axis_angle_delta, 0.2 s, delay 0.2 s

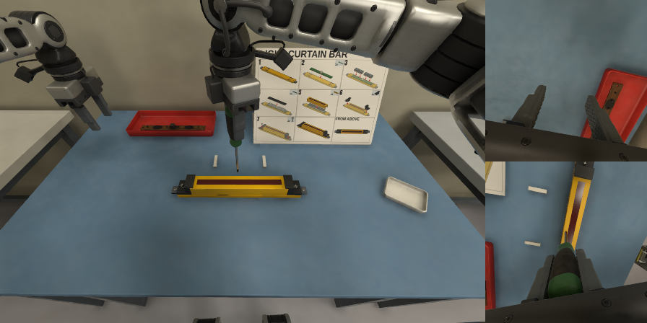R 429 -1 215, -1 -1 -100, -93 -37 1, 29. L 570 377 151, 1 0 -100, 100 -5 1, 57. Base. Head -2 49. Camera 118 -3 465, 66 -3 -75, -4 -100 0

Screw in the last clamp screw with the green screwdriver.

right position: 0.7 5.4 -0.1; rotation: 0.00 0.00 1.00 46.2; gripper: 1.9
left position: 0.0 0.0 0.0
base: 0.0 0.0 0.0
